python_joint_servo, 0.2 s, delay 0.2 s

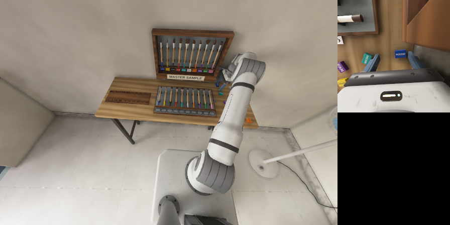R joints 21 61 56 13 68 -119, 726 -205 8, -1 22 -98, 100 4 0, 81. Torso joints 448. Base. Camera -5 155 655, 55 4 -83, 8 -100 0
arm.servo_j([0.364, 1.070, 0.986, 0.220, 1.182, -2.073])
arm.gripper.move(0.081)
torso.move(0.448)
base.move(0.000, 0.000, 0.000)

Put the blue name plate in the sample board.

arm.servo_j([0.364, 1.071, 0.992, 0.221, 1.175, -2.075])
arm.gripper.move(0.041)
